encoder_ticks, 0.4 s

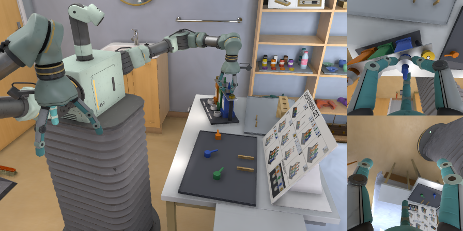R joints 169 73 -126 113 -130 165 57, 278 -418 1175, 0 0 -100, 0 100 0, 142, tips 0 -82 147, 71 41 147, -71 41 147. L joints 107 63 -104 79 -120 113 -70, 503 488 967, 0 0 -100, 68 -73 0, 35, tips 0 25 146, 20 -15 146, -25 -9 146. Torso joints 316. Base. Camera 764 -868 1537, -35 81 -47, 93 38 -2
3966,2877,612,3333,571,3929,2693,142,0,-82,147,71,41,147,-71,41,147,3264,2769,866,2943,685,3335,1254,35,0,25,146,20,-15,146,-25,-9,146,316,0,0,2048

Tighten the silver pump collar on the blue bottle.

3966,2877,611,3332,571,3929,2692,142,0,-82,147,71,41,147,-71,41,147,3303,2731,857,2930,683,3377,1205,40,0,28,146,23,-16,146,-26,-11,146,316,0,0,2048
